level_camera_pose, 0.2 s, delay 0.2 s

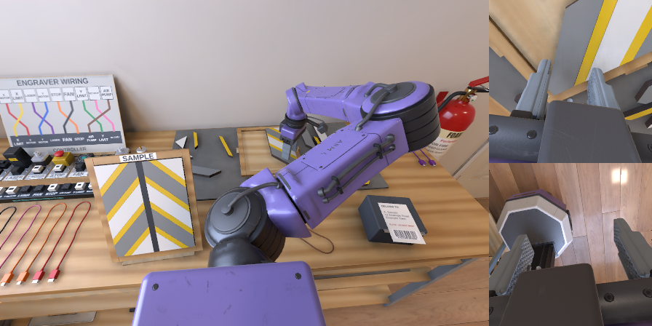R 348 447 -370, 0 100 0, 7 0 -100, 94. L 163 534 592, 1 100 0, 59 -1 80, 44. Base. Head 86 45. Camera 593, 0 71 71, 100 0 0
R587612158500600500507500400094 L541634398501600500559499580044 B500500500 E500500

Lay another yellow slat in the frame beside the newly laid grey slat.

L563631384501600500527500596044
